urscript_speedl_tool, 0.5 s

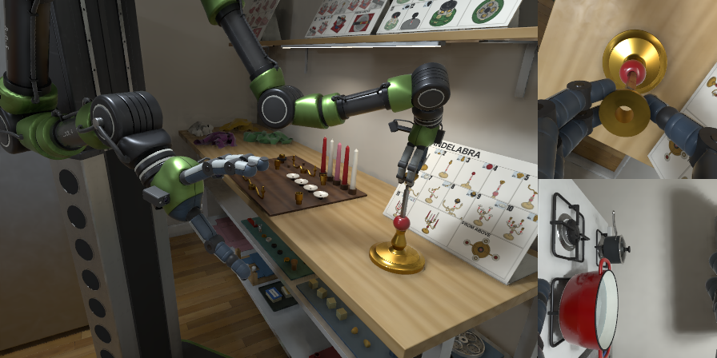R -29 193 365, 81 14 -56, 12 -99 -8, 126, tips 0 -75 146, 12 74 147, -12 74 147. L 350 298 791, -15 99 2, 66 8 75, 20, tips 0 19 146, 12 -18 146, -12 -18 147. Base. Camera 535, 0 36 93, 100 0 0

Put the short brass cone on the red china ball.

speedl(in_tool([0.000, 0.000, 0.000, 0.00, 0.00, 0.00]), a=5) # right
rq_move(0) # right
set_thumb([0.000, 0.000, 0.000]) # right
set_index([0.000, 0.000, 0.000]) # right
set_middle([0.000, 0.000, 0.000]) # right
speedl(in_tool([0.002, 0.004, 0.025, 0.00, 0.01, 0.00]), a=5) # left
rq_move(218) # left
set_thumb([0.000, 0.000, 0.000]) # left
set_index([0.000, 0.000, 0.000]) # left
set_middle([0.000, 0.000, 0.000]) # left
set_base([0.000, 0.000, 0.000])
